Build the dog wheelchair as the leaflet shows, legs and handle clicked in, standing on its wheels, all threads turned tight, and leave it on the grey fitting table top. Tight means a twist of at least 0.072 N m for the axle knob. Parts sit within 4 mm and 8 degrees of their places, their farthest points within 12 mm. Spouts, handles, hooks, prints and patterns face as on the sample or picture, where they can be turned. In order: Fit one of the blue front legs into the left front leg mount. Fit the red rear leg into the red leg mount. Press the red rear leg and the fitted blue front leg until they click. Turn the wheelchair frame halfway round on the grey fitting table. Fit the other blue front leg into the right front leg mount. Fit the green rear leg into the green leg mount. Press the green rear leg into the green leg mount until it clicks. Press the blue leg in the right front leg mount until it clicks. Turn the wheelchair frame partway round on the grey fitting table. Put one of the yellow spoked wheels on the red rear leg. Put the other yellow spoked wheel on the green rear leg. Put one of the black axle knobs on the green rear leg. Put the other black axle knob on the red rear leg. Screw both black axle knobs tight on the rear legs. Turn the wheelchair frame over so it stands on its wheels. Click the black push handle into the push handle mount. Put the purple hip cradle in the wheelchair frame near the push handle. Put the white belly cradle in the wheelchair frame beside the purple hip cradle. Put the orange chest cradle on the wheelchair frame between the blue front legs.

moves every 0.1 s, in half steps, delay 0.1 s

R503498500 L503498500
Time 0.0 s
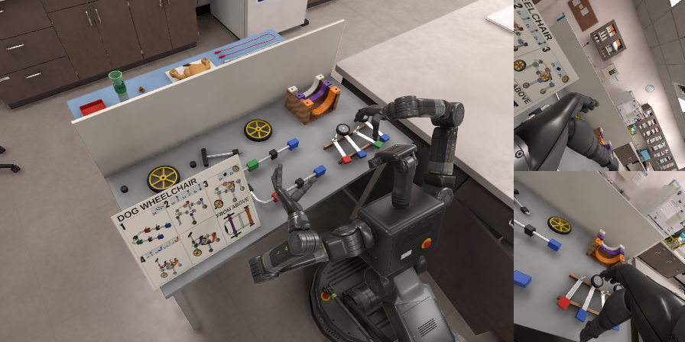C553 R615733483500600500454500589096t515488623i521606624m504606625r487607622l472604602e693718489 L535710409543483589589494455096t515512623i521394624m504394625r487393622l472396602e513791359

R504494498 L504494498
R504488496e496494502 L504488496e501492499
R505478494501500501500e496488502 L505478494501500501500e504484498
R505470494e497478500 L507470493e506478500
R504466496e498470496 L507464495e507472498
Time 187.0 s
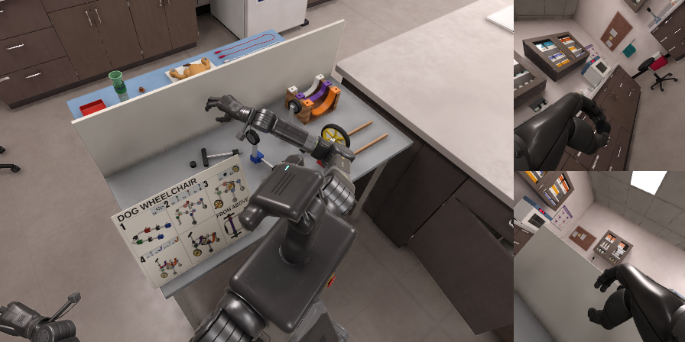C553 R458721486438570535437429532038t515520624i524574626m506574625r490541566l479539560e575727440 L326766314443582510575556464021t514471624i524436625m506435625r490457556l478458551e428733246

R414556517495472493500
R423564511489474485500
R431570505486478479500
R438574497485484475500
R444576490485488472500
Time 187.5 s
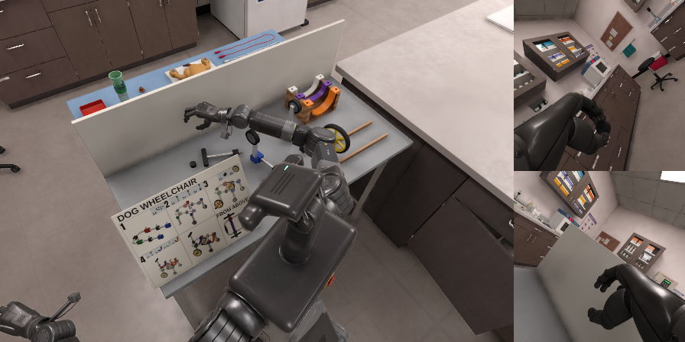C553 R439738488442580517423440523038t515520624i524574626m506574625r490541566l479539560e561717448 L326766314443582510575556464021t514471624i524436625m506435625r490457556l478458551e428733246

R455574487484492470500
R467572483483496468500
R478570483484500467500
R486566482487504467500
R498560482491510468500
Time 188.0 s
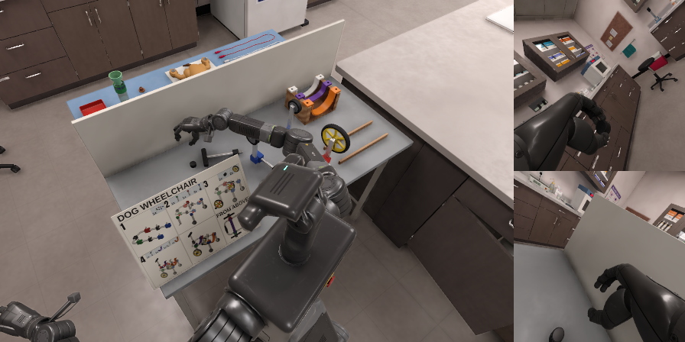C553 R430759483468595502409468526038t515520624i524574626m506574625r490541566l479539560e541718447 L326766314443582510575556464021t514471624i524436625m506435625r490457556l478458551e428733246

R506556481493514469500
R515552484494516471500
R519546485497518470500
R519534488500516476500
R515520489502512486500
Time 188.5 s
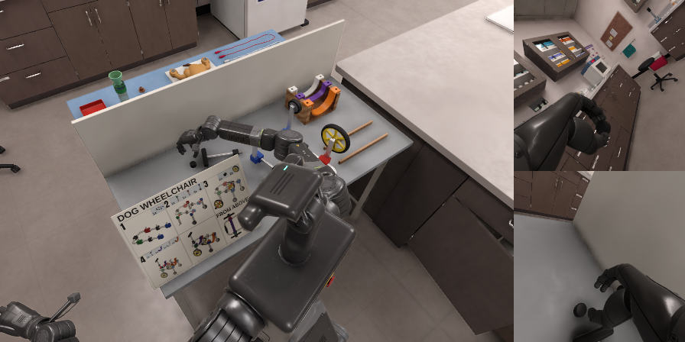C553 R434773479495600499408496540038t515520624i524574626m506574625r490541566l479539560e533718445 L326766314443582510575556464021t514471624i524436625m506435625r490457556l478458551e428733246

R513510495501508493500e497494503
hold
hold
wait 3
R503498500
R506498500
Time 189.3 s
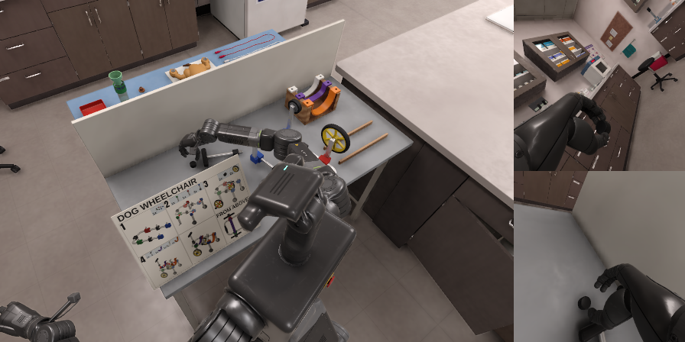C553 R435775478500600500410500544038t515520624i524574626m506574625r490541566l479539560e532717445 L326766314444582510575556464021t514471624i524436625m506435625r490457556l478458551e428733246

hold
hold
hold
hold
Re496488504
Re498476509
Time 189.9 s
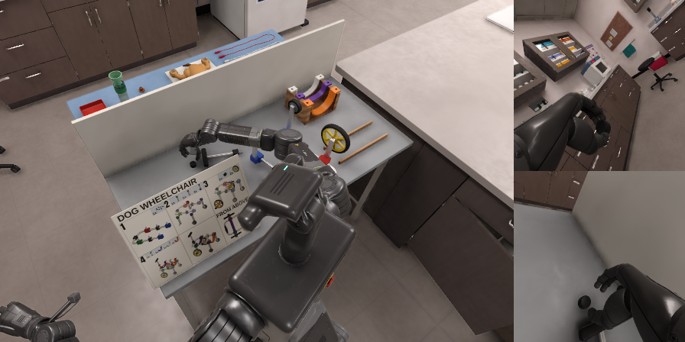C553 R436776478500600500410500544038t515520624i524574626m506574625r490541566l479539560e532717445 L326766314444582510575556464021t514471624i524436625m506435625r490457556l478458551e428733246

Re496472510
Re495476509
hold
hold
hold
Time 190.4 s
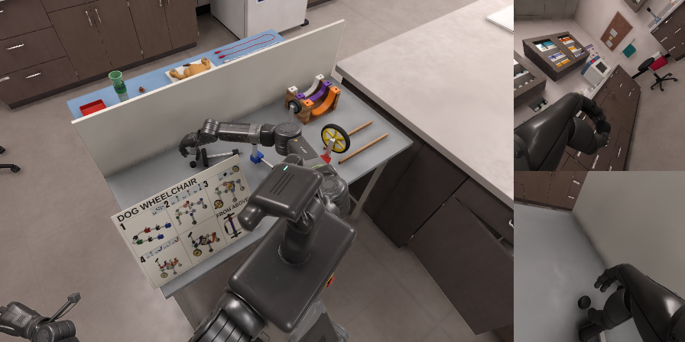C553 R436775478500600500410500544038t515520624i524574626m506574625r490541566l479539560e532711447 L326766314444582510575556464021t514471624i524436625m506435625r490457556l478458551e428733246

R501518499
R501536499
R501542499
R500536500
R501534499
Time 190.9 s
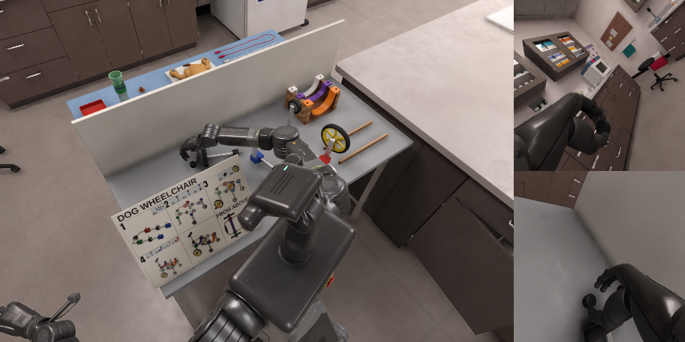C553 R435783478500600500410500544038t515520624i524574626m506574625r490541566l479539560e531714446 L326766314444582510575556464021t514471624i524436625m506435625r490457556l478458551e428733246

R503528500
R504516498
R503504500
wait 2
Rt500504500i500496500m500497500
Rt500506500i500494500m500495500
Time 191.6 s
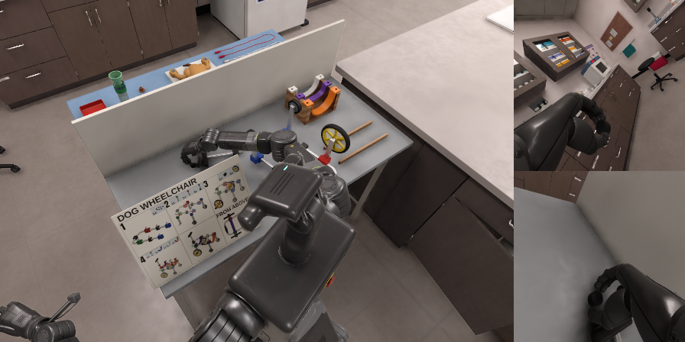C553 R435788478500600500410500544038t515520624i524574626m506573625r490541566l479539560e529717444 L326766314443582510575556464021t514471624i524436625m506435625r490457556l478458551e428733246

Ri500494500
Rt500505500i500494500m500495500
Rt500504500i500494500m500495500
Rt500504500i500494500m500495500
Rt500499500i500499500m500495500
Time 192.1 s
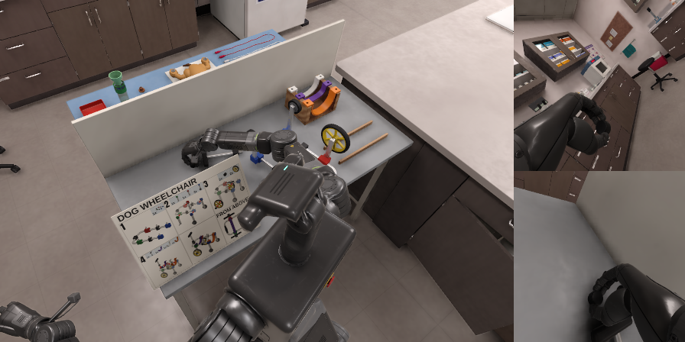C553 R435788478500600500410500544024t515527625i524565626m506566625r490541566l479539560e529717444 L326766314444582510575556464021t514471624i524436625m506435625r490457556l478458551e428733246

Rm500495500
Rt500502500i500496499m500499500
Rt501510498i499494499m500499499r500500499l500501499
Rt501515497i499492498m500498498r500500497l501500497
Rt501513497m500497498
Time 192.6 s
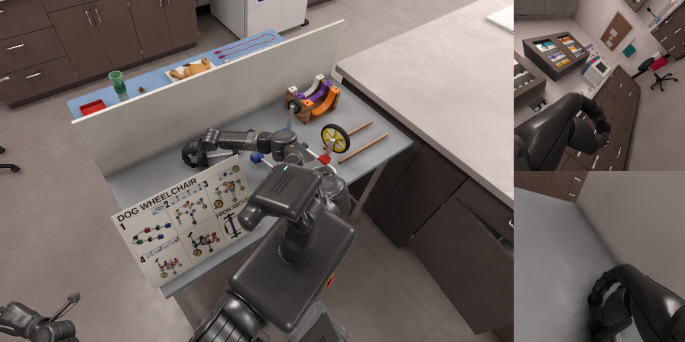C553 R435788478500600500410500544021t515527625i524563626m506563625r490541566l478539559e529717444 L326766314444582510575556464021t514471624i524436625m506435625r490457556l478458551e428733246

Ri499492498m500495498r500500497l501501497
Rr500500497l501501497
Rt502512497r500500497
Rr500500497l500500498
Rr500500497l500500498
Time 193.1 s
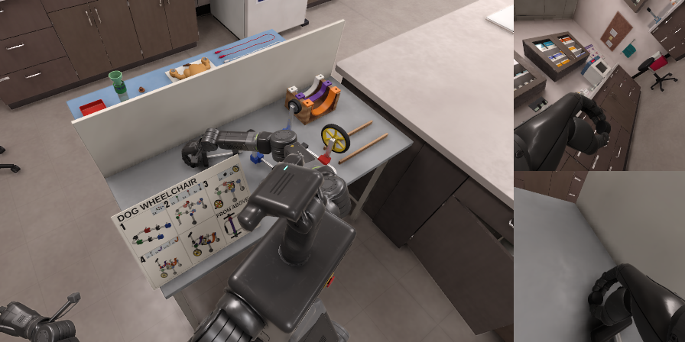C553 R435788478500600500410500544020t514528624i524563626m506563625r490541561l479540555e529717444 L326766314444582510575556464021t514471624i524436625m506435625r490457556l478458551e428733246

R503496500t503513497i499491498l500500498 L504496498
R503480500i498491497r500501497l500501498 L508490494
R503460500l500501498 L515482489
R501440499t502514496i498491497 L523472483
R501428499r499501499l500501499e511464515 L530464476
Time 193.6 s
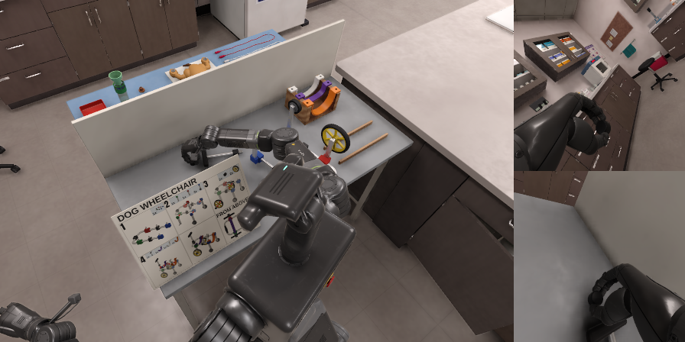C553 R435783478500600500410500544020t515528625i524563626m506562625r490541557l479541552e530716445 L327764312444582510575556464021t514471624i524436625m506435625r490457556l478458551e429732244

R503412500e511456518 L537456471
R503402500i499490497r499501499 L542450468
R503396500t502515496m500495498r500501499 L545448465
R503392500 L544446464
R503390500i498490497 L545446465
